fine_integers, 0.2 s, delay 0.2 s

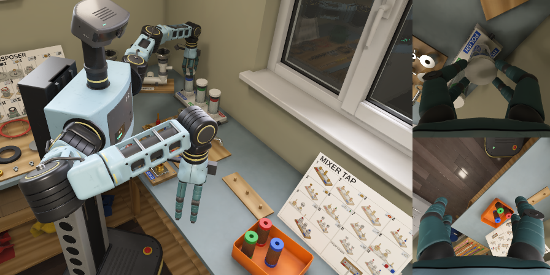R 401 -267 402, 0 0 -100, 0 100 0, 112, tips 19 -66 131, 19 66 131, -19 66 131, -19 -66 131. L 182 783 181, 0 0 -100, 13 99 0, 44, tips 19 30 130, 19 -31 130, -19 -29 130, -19 29 130. Base. Camera 487 -842 1061, -9 77 -63, 98 17 8
40086,-26677,40161,-8,-31398,-10,11170,1858,-6585,13116,1857,6570,13121,-1857,6570,13121,-1857,-6569,13122,18212,78333,18126,1972,31328,-8,4440,1901,3003,13000,1857,-3057,13047,-1857,-2909,13039,-1857,2874,13044,0,0,0

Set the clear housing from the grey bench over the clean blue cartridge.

40082,-26530,40183,-7,-31390,-17,11170,1858,-6583,13117,1857,6567,13123,-1857,6567,13123,-1857,-6567,13123,18206,78358,17840,-4519,31082,-17,6152,1851,3903,13052,1857,-3987,13044,-1857,-3903,13087,-1857,3960,13096,-4,-1,4
